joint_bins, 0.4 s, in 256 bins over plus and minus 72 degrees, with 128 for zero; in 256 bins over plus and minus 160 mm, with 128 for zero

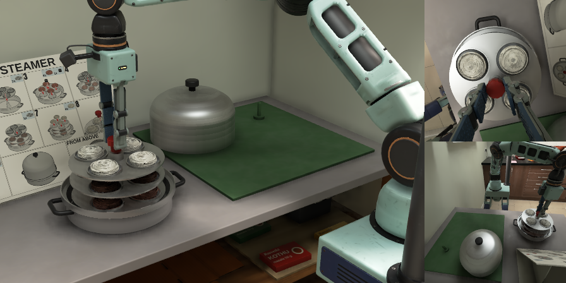R joints -7 44 50 68 -32 81 -37, 515 334 170, 1 1 -100, 100 0 1, 32. Torso joints 212. Base. Camera -507 824 636, 75 -54 -40, -58 -81 0

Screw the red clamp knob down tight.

121 122 111 129 140 124 203 46 128 128 128 128
